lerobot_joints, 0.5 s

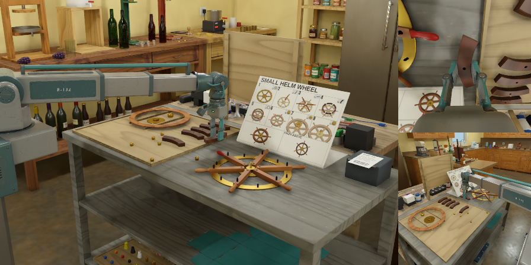R joints 21 86 160 160 0 -86 -22, 775 -286 55, 0 0 -100, 0 100 0, 28. Torso joints 606. Camera -558 -1486 703, 67 66 -33, 70 -72 0
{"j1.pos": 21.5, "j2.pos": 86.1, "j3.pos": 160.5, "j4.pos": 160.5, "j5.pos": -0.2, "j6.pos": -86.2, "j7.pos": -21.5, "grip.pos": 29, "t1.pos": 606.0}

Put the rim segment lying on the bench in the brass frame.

{"j1.pos": 31.8, "j2.pos": 88.2, "j3.pos": 158.3, "j4.pos": 158.3, "j5.pos": 0.0, "j6.pos": -88.2, "j7.pos": -17.6, "grip.pos": 18, "t1.pos": 606.0}
